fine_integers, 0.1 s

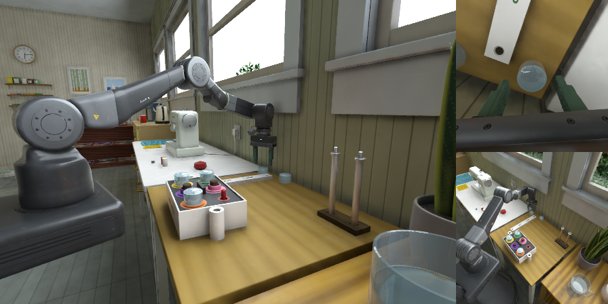R 811 -10 56, 0 0 -100, -16 99 0, 65. Base. Camera 13 -668 298, 65 73 -19, 74 -67 -1
81086,-999,5631,2556,-31303,-61,6477,0,0,0

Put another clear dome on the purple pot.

81070,-1060,3426,2557,-31307,-59,6477,-6,20,0
